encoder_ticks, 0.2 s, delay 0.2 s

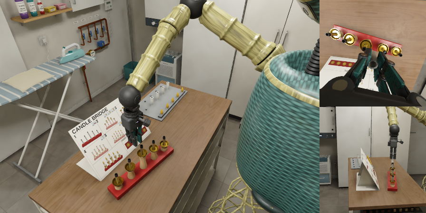R joints 120 2 56 105 -64 -55 98, 598 182 249, 0 -1 -100, 23 97 -1, 17. Torso joints 805. Base. Camera 142 716 947, 42 -69 -60, -86 -51 -1
3410,2076,2690,3243,1321,1417,3164,17,805,0,0,2048

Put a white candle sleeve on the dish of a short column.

3365,1971,2713,3116,1341,1395,3162,0,803,0,0,2048
